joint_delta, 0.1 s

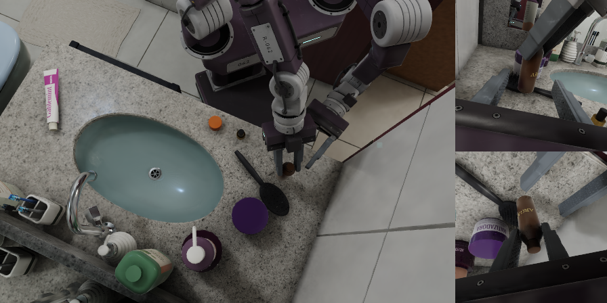R joints -16 13 122 -35 21 54, 478 -125 121, 50 -7 -86, 14 99 0, 35. L joints -9 56 130 130 88 -5, 450 -80 80, 50 -86 -10, -87 -50 0, 70. Torso joints 640. Camera 594 -332 1005, -23 9 -97, 35 94 0

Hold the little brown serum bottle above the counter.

R495498510490495514489
